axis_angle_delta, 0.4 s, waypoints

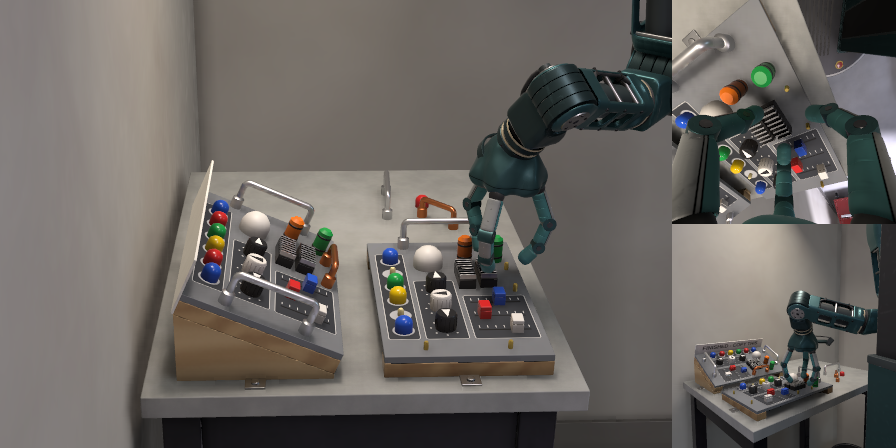R 218 146 929, 6 3 -100, -82 57 -3, 54, tips 0 -35 153, 31 18 152, -30 17 153. Base. Camera -84 1463 1546, 34 -85 -40, -93 -38 1

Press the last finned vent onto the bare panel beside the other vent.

position: 0.2 0.2 0.0; rotation: -0.56 0.82 0.05 0.9; gripper: 3.8; thumb: 0.0 0.8 0.0; index: -0.6 -0.4 0.0; middle: 0.8 -0.5 0.0
base: 0.0 0.0 0.0
